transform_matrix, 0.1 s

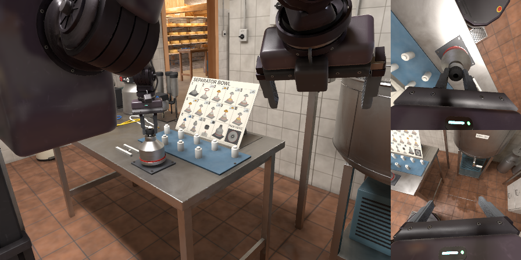R 272 -420 1154, 66 15 -73, 30 -95 8, 110. L 448 252 904, 0 0 -100, -80 60 0, 33. Base. Camera -118 -564 1250, 66 67 -34, 70 -71 -4
right matrix: 0.684 0.301 0.664 0.272 0.274 -0.950 0.148 -0.420 0.676 0.081 -0.733 1.154; gripper: 0.110
left matrix: -0.601 -0.799 0.003 0.448 -0.799 0.601 0.005 0.252 -0.005 0.000 -1.000 0.904; gripper: 0.033
base: 0.000 0.000 0.000

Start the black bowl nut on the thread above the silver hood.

right matrix: 0.684 0.301 0.664 0.272 0.273 -0.950 0.149 -0.420 0.676 0.079 -0.732 1.154
left matrix: -0.600 -0.800 0.003 0.448 -0.800 0.600 0.005 0.252 -0.006 0.000 -1.000 0.904; gripper: 0.048
